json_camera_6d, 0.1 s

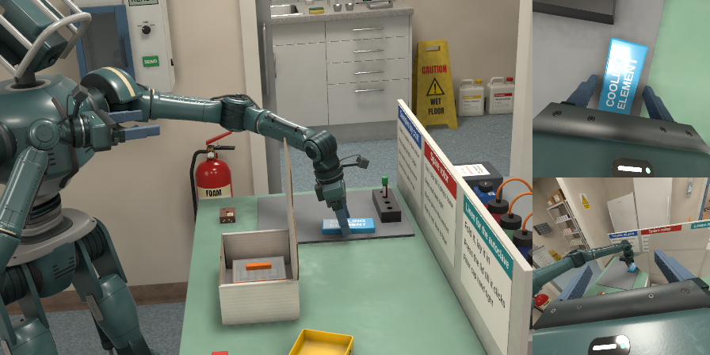R -253 -114 1538, 90 -15 41, 43 32 -84, 110. L 195 110 1821, 32 88 35, -7 39 -92, 80. Base. Camera 1716, -7 -93 -37
{"right": {"position": [-0.253, -0.114, 1.538], "rotation": [0.005, -0.935, -0.355, 0.435, 0.322, -0.841], "gripper": 0.110}, "left": {"position": [0.195, 0.110, 1.821], "rotation": [0.946, -0.267, -0.185, -0.069, 0.391, -0.918], "gripper": 0.080}, "base": [0.000, 0.000, 0.000]}

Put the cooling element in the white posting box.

{"right": {"position": [-0.253, -0.114, 1.538], "rotation": [0.005, -0.935, -0.355, 0.435, 0.322, -0.841], "gripper": 0.110}, "left": {"position": [0.195, 0.111, 1.822], "rotation": [0.945, -0.269, -0.186, -0.069, 0.391, -0.918], "gripper": 0.080}, "base": [0.000, 0.000, 0.000]}
